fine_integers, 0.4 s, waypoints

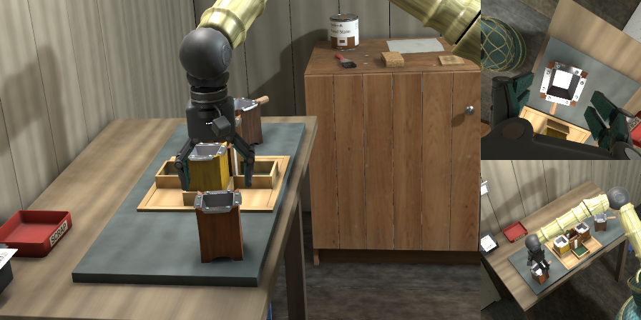R 727 -29 163, 1 0 -100, 99 -12 1, 98. Camera 775 1277 727, -7 -92 -38, -99 10 -8
72729,-2933,16259,23458,20811,37,9829

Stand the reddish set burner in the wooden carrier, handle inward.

72833,-2290,16110,23459,20897,53,9830
